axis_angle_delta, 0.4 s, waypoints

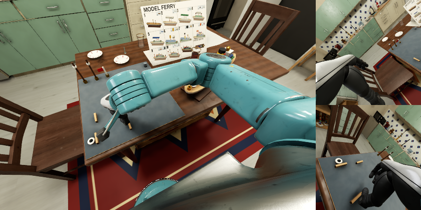R 446 9 82, 0 0 -100, 92 40 0, 21, tips 17 21 106, 17 72 108, 6 43 74. L 417 380 400, 0 0 -100, -100 0 0, 96, tips 15 12 123, 21 -106 124, 4 -106 125. Base. Head -26 54. Camera 203 -31 439, 52 -25 -81, -43 -90 0

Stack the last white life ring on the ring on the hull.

right position: -0.9 12.0 -4.7; rotation: 0.02 0.00 -1.00 11.6; gripper: 2.2; thumb: 0.0 0.0 0.0; index: 0.0 0.0 0.0; middle: 0.0 0.0 0.0
left position: 0.0 0.0 0.0; rotation: -0.96 -0.21 -0.16 0.1
base: 0.0 0.0 0.0
head: 0.1 0.0
